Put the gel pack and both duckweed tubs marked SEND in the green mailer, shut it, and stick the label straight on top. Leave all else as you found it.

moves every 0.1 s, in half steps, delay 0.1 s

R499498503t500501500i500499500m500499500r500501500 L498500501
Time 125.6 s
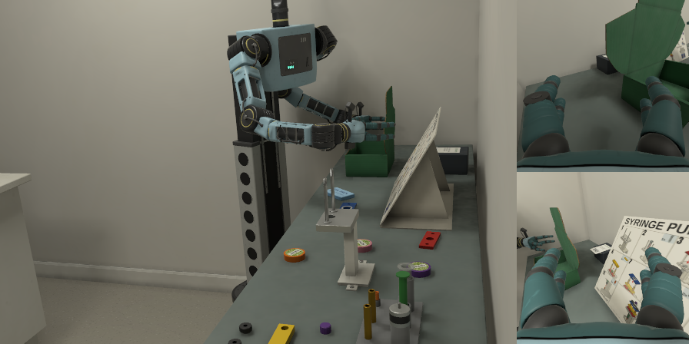C515 R586596700580507559559505419112t519434631i519566631m481566631r481434631e493588726 L618626837560507420420504441112t519566631i519434631m481434631r481566631e522580883

R495502503499508503500t500503501i500496502m500496502r500504502
R486504504500522507500t500508503i500487504m500487504r500513504
R477506505500536512500t500504501i500493502m500493502r500507502
R472506509500544514500t500513503i500480504m500480504r500520504
R471506510501548516500t500498499i500503499m500503499r500497499
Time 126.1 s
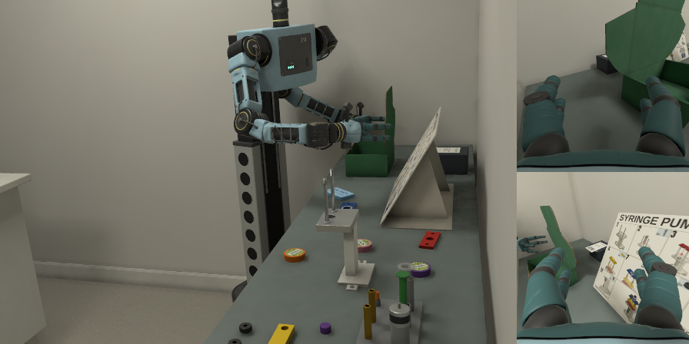C515 R584597700588512547546508412096t519442634i519554635m481554635r481446635e485592731 L618626837559507420420504441112t519566631i519434631m481434631r481566631e522580883

R471506510501548516500t500510501i500484501m500484501r500516501
R472506509501548516500t500496497i500509496m500509496r500491496
R472506509500548514500t500498497i500507496m500507496r500493496 L501500502
R472508509500548514500t500496499i500508498m500508498r500492498
R472508509502548513500t500510501i500487501m500487501r500513501
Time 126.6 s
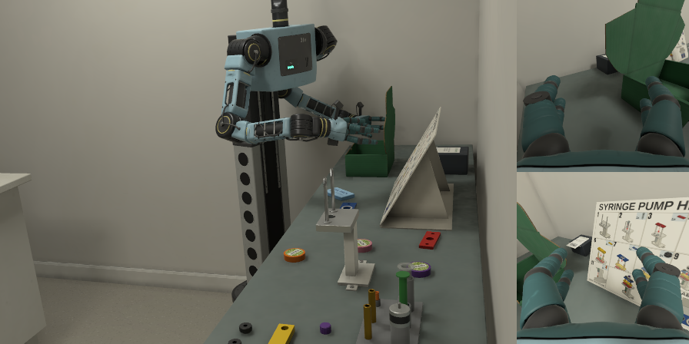C515 R579599701596522517515511402098t519443632i519556632m481556632r481444632e469595742 L618626837559507420420504441112t519566631i519434631m481434631r481566631e522580883

R473506510502548513500t500502500i500499499m500499499r500501499
R475506509502548513500t500510501i500485501m500485501r500515501
R475506509500548514500t500498499i500504498m500504498r500496498
R477506508501548516500t500508500i500489500m500489500r500510500
R477506508501548516500t500496498i500507498m500507498r500493498
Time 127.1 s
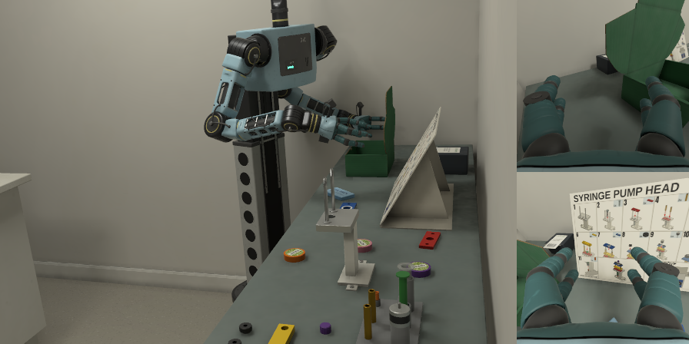C515 R574601702594532487482512402080t519451632i519547633m481547633r481453633e460596753 L618626837559507420420504441112t519566631i519434631m481434631r481566631e522580883

R477506508501548516500t500506500i500490500m500490500r500510500
R476506507501550516500t500498499i500503499m500503499r500497499
R474506505499550517500t500505500i500494499m500494499r500506499
R474508505499550517500t500499499i500505498m500505498r500495498
R476508504499550517500i500502499m500502499r500497499
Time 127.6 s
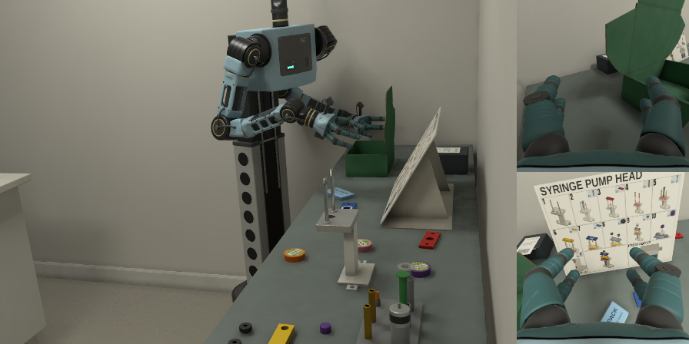C515 R569603702581541459451509413074t519454631i519544632m481544632r481456632e468600772 L618626837560507420420504441112t519566631i519434631m481434631r481566631e522580883

R477510505501550516500t500499499r500497499
R477510505501550516500i500501500m500501500e573492600
R482508505502540513500t500501500e544492560
Re504498507
R493502500e470504462
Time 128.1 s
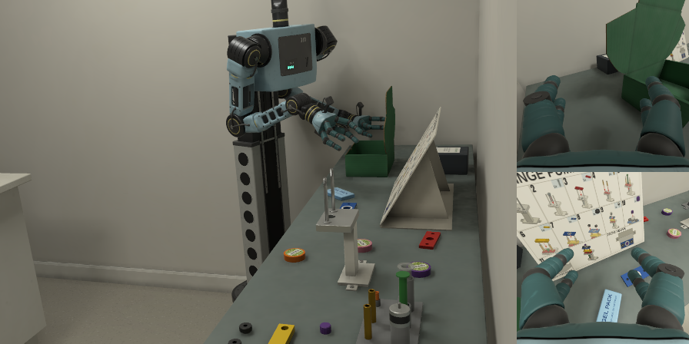C515 R564604703562548438428504431077t519453631i519546631m481546631r481453631e478600788 L618626837560507420420504441112t519566631i519434631m481434631r481566631e522580883

R496502498499504503500t500502500i500499500m500499500r500502500e453506435
R494504499501510504500t500504500i500496500m500496500r500505500e470504455
R488506500501524509500t500508500i500490500m500490500r500512500
R488506503501528509500t500500501i500499500m500499500r500500501
Rt500497500i500502500m500502500r500497500
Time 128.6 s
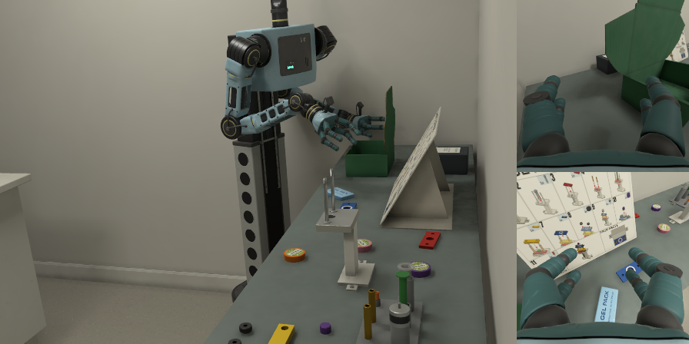C515 R563605703554550432421502439066t519459631i519541631m481541631r481460631e475600783 L618626837560507420420504441112t519566631i519434631m481434631r481566631e522580883

hold
R498500501499504503500
R497500499
hold
hold
